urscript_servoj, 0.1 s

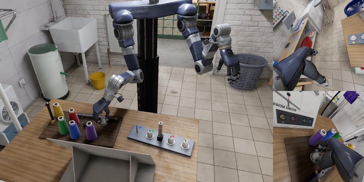R joints -20 18 52 99 -37 -80 38, 421 -434 943, 0 0 -100, 27 -96 0, 22, tips 15 27 124, 24 63 125, 7 65 126, -10 40 60, -21 40 54. L joints 13 46 -7 107 10 -115 1, 514 233 1163, 0 0 -100, -100 0 0, 96, tips 15 12 123, 21 -106 124, 4 -106 125, -13 -107 122, -28 -104 102. Torso joints 700. Base. Camera 1337 -452 1756, -80 19 -57, 26 96 -4
servoj([-0.3566, 0.3121, 0.9001, 1.7297, -0.6535, -1.4023, 0.6553]) # right
rq_move(196) # right
set_thumb([0.015, 0.027, 0.124]) # right
set_index([0.024, 0.063, 0.125]) # right
set_middle([0.007, 0.065, 0.126]) # right
set_ring([-0.010, 0.040, 0.060]) # right
set_little([-0.021, 0.040, 0.054]) # right
servoj([0.2209, 0.7980, -0.1231, 1.8709, 0.1679, -2.0120, 0.0180]) # left
rq_move(0) # left
set_thumb([0.015, 0.012, 0.123]) # left
set_index([0.021, -0.106, 0.124]) # left
set_middle([0.004, -0.106, 0.125]) # left
set_ring([-0.013, -0.107, 0.122]) # left
set_little([-0.028, -0.104, 0.102]) # left
set_torso([0.700])
set_base([0.000, 0.000, 0.0000])

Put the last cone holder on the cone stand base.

servoj([-0.4028, 0.2947, 0.8583, 1.7694, -0.5998, -1.4177, 0.5828]) # right
rq_move(235) # right
set_thumb([0.016, 0.038, 0.121]) # right
set_index([0.023, 0.057, 0.123]) # right
set_middle([0.006, 0.058, 0.123]) # right
set_ring([-0.010, 0.041, 0.058]) # right
set_little([-0.021, 0.040, 0.053]) # right
